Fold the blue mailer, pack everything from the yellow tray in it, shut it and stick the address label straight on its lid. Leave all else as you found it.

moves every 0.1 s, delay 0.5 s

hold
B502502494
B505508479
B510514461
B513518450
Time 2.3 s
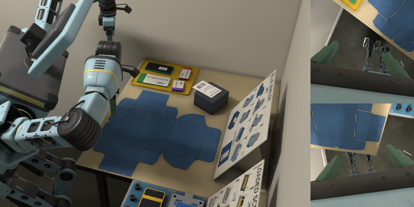C539 R465720514499600500505500400110e449683441 L453714614500600500506500400110e391663660

B513518452
B509513465
B504506484
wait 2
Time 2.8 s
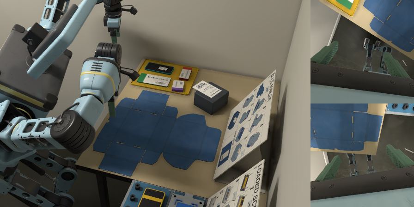C539 R465720510500600500498500400110e446683439 L461713611500600500498500400110e400663661

hold
hold
hold
hold
hold
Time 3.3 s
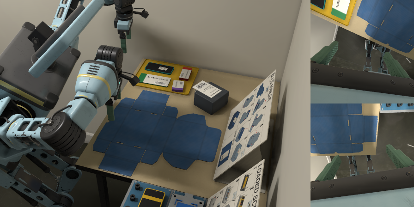C539 R466720506499600500489500401110e439683437 L470713607500600500490500401110e417663661

R500496500e505505501 L500496500e498495499
R500490500e510508502 L500490500e497488498
R500483500e510505503 L499483500e496481498
R499478500500500499500e509499504 L499478500500500499500e495477497
R499473500e507495506 L499473500e495475496
R499473500e505491506 L500473500e496476496
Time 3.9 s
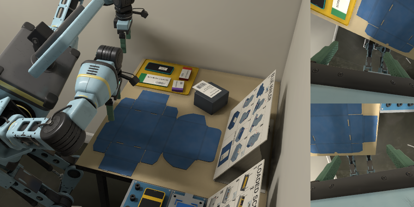C539 R466719506499600500489500401110e439683437 L470713607500600500490500401110e416663661

R500477500e503489505 L500476500e497477497
R500479500e502488504 L500479500e497477498
R500479500e501486504 L500479500e497477498
R500479500e500485504 L500479500e497477498
R500479500e499485503 L499479500e497477498
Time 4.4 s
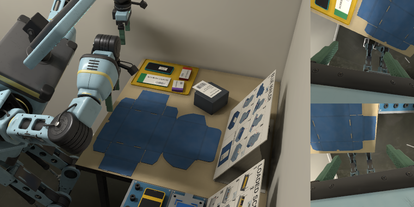C539 R466708506501600500489501401110e443684439 L470702607501600500490500401110e414653660

R500479500500500499500e498483503 L499479500e496476498
R500480500e497481502 L500480500e496476498
R500479500e495480502 L500479500e497476497
R500480500e495480502 L500480500e497476498
R500483500500500501500e494481502 L501483500e498476497
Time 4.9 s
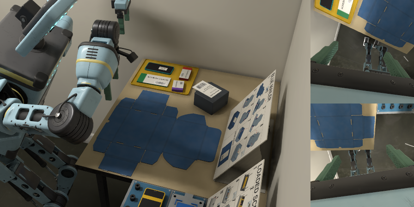C539 R466696506500600500489500401110e444677441 L469690607501600500490500401110e412641658

R501488500e493483501 L502488500e499477497
R502496500500500501500e495491500 L502496500500500501500e502485498
R502501500 L502501499
hold
R500499500500500500500
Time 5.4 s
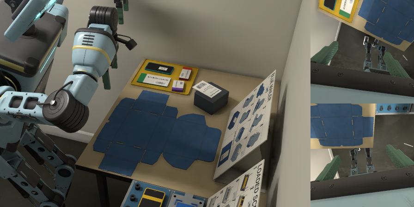C539 R466685506501600500489500401110e442667442 L469679607501600500490500401110e411628657

hold
hold
L500499501
L501500503500499500500
L502501508500498499500
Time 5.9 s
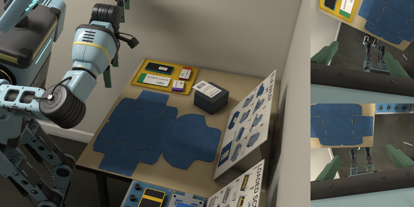C539 R466684506499600500489500401110e440663442 L470678607499600500490500401110e411621656

L503502514500496497500
L504503521500494496500
L505505527500492496500
L506507531499491495500
L506510535499490495500e485513519
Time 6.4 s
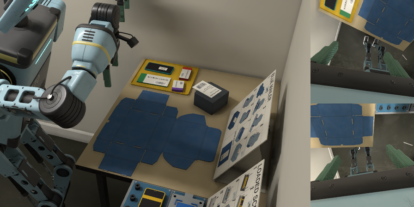C539 R466683506499600500489500401110e440662442 L470677608500600500491500400110e411621656

L506514538499490495500e483515520
L505518540499489494500e483520522
L504522541498488494500e483526525
L503527540498489494500e484529525
L502532536497490495500
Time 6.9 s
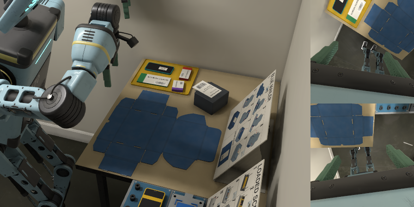C539 R466683506499600501489500401110e440662442 L473680621508600500504499400110e406626664

L502537530497490495500
L503542523496491495500
L504545514496493495500e494544518
L506547505495496496500e499547515
L508547494495498496500e503548512
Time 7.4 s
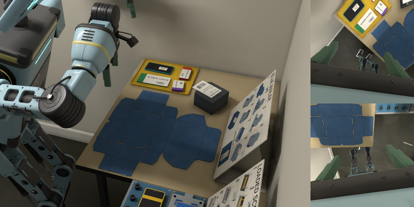C539 R466683506500600501489500401110e440662442 L475692642518598498524494403110e397638676

L509547483495499495500e507549508
L510544473495501495500e510548505
Re500500500 L510542464495505495500e516546500
L510537459496507495500e519542496
L509533454498509495500e524539492
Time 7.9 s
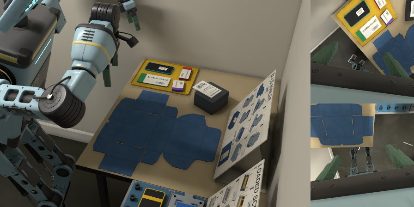C539 R466683506500600500489500401110e440662442 L477716650526596492534483408110e393661687

L507529453500510495500e525534490
L504526454502512495500e525529488
L502521457504513495500e524524487
L501518461505513495500e524519486
L499516465506513495500e523516486
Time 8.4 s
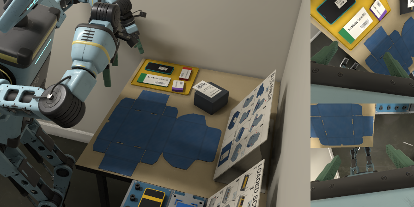C539 R466683506500600500489500401110e440662442 L483738632534592482525472407110e400686688

L499513469508513495500e522513486
L499510473508512495500e521510486
L499508476508512495500e519507487
L498508479507511496500e517506488
L498504482507509496500e515503489
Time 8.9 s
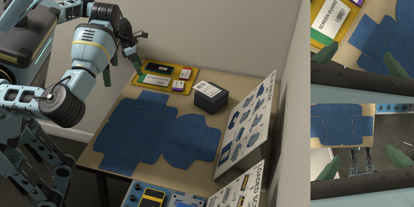C539 R466683506500600500489500401110e440662442 L484751609538590479501477403110e414702681

L499503485506507496500e513502490
L499502488504506496500e510501492
L499503492503505498500e507501495
L500501495502503499500
L500500497501501499500
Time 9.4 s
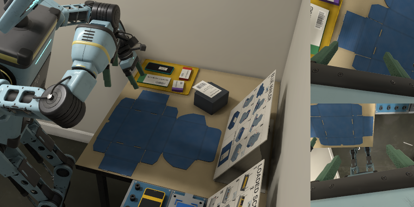C539 R466683506500600500489500401110e440662442 L483756595541589483478492403110e425707674

hold
hold
hold
R511518500499512500500e496496495 L500504501500500500495
R522535499499525501500e494491494 L500508501
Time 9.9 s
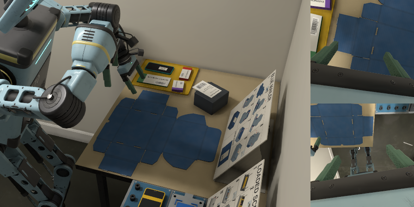C539 R466683506500600500489500401110e440662442 L483757590544588485469500405110e430708670

R528542497499530501500e495491496 L500510500
R528541497499531500500e500500500 L500509500
R528541498499531500500e505510504 L500508500
R527543499499530500500 L500509500
R528542498499530500500 L500509500
R528543498499530500500 L499510500
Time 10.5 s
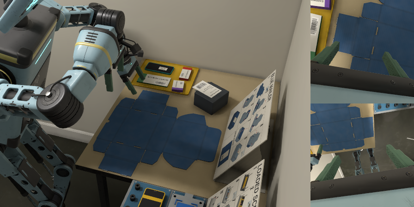C539 R470691506499600499472499404110e439661441 L483758591545588486469500405105e430708670

R527541499499530500500 L500509500
R527541499499530500500 L500509501
R527541498499530500500 L500509501
R527542498499530500500 L500509500
R527542499499530500500 L500509500
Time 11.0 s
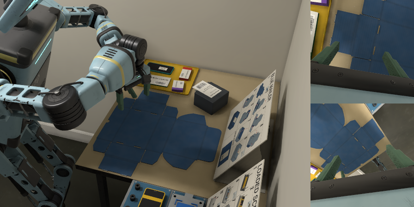C539 R485713505497600498425496434110e442666444 L483763590545588486469500405105e429710670

R527542499499530500500 L500509500
R527543499499529500500 L500509500
R527544499499525500500 L500509500
R525551499499515499500 L500509500
R520556499 L500509500
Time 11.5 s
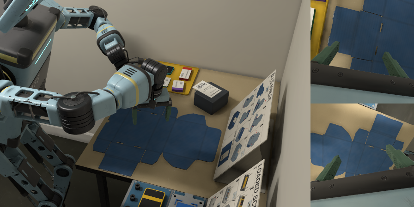C539 R499736504494600498401494485110e447677452 L483768591545588486469500405105e428712669

R512547499 L500507500
R505531500 L500504500
R502515500
hold
L500500500
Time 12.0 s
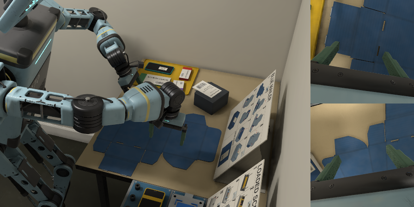C539 R513760503492600498405493530110e451691467 L483773591545588485469500405105e428714669

hold
L500501500
L500505499
L501509498
L501510499
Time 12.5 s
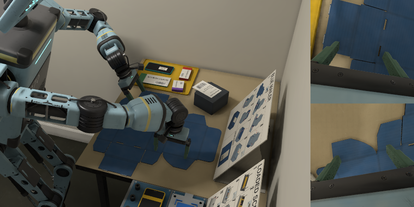C539 R516775503493600498405494530110e451700477 L483775590545588485469500405105e428715669

L500509500
L499509500
L500509500
L500509500
L500508500
L500509500
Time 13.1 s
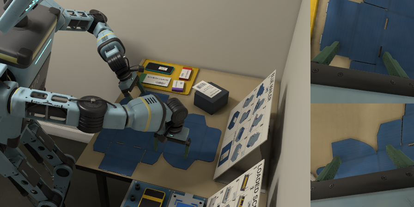C539 R516775503493600498405494530110e451700477 L483778590545588485469500405105e427717668

hold
hold
hold
hold
hold
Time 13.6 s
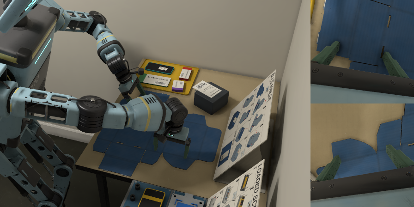C539 R516775503493600498405494530110e451699477 L483781590546588485469500405105e427718667

R502500500
R503500500
hold
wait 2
L492509503e499499502
R502501500 L484509505
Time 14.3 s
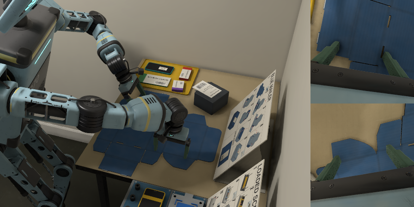C539 R516775503493600498405494530110e451700477 L483781590546588485469500405105e427718667

L477509507
R501499501 L475509508
R501500501 L475509509
L477509509
L484509506
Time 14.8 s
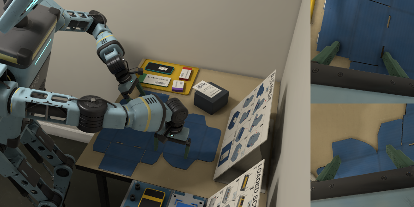C539 R517775503493600498405494530110e451700477 L482781590547587485469500405105e427718668

hold
hold
L494509502
hold
hold
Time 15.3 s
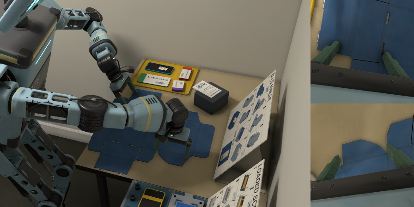C539 R517775503493600498405494530110e451700479 L473781593547587484469500405105e421716673

hold
R499500500
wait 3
L495500502
L496492502
L504489499501498502500
